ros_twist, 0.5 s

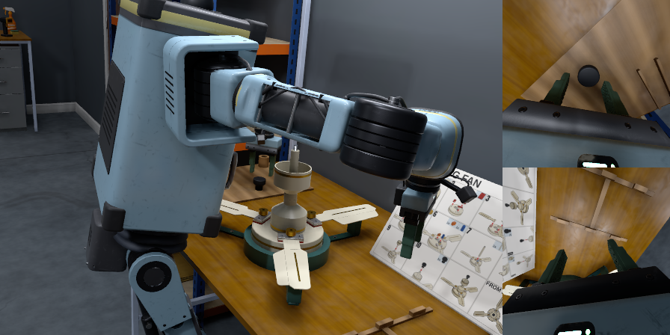R 381 -379 205, 0 0 -100, -76 -65 0, 74. L 370 394 78, -1 -1 -100, -74 67 0, 58. Base. Camera -259 -1112 668, 34 88 -34, 94 -34 6

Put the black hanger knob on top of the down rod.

right_twist: {linear: {x: 0.000, y: 0.000, z: 0.000}, angular: {x: 0.00, y: 0.00, z: 0.00}}
right_gripper: {position: 0.074}
left_twist: {linear: {x: -0.005, y: 0.004, z: -0.021}, angular: {x: 0.00, y: 0.00, z: 0.01}}
left_gripper: {position: 0.058}
cmd_vel: {linear: {x: 0.000, y: 0.000}, angular: {z: 0.000}}
